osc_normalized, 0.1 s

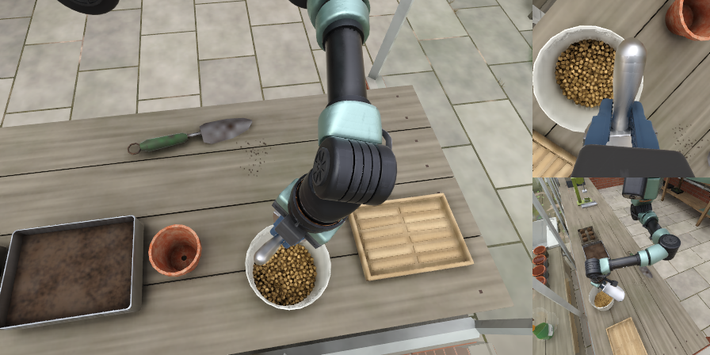R 452 -76 204, -17 -10 -98, -98 12 16, 17. Camera 504 -207 693, -25 36 -90, 80 60 2

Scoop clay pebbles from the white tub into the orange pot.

[-0.033, -0.129, 0.022, -0.060, 0.021, -0.129, 1.00]
